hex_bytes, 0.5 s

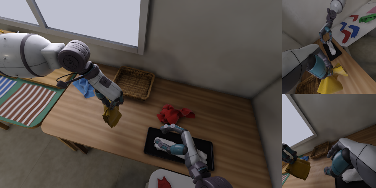R 130 577 195, -75 52 41, 49 0 87, 37, tips 21 29 153, 30 87 154, 6 87 154. L -95 540 314, -1 100 1, -95 -1 30, 0, tips 22 -43 154, 30 -62 155, 5 -64 156. Base. Camera 777, 6 81 58, 100 -7 0

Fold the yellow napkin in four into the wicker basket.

800800800800800800AF380080080080080080080080080076883B78180480085AFFF800800800800800800800800800800800800
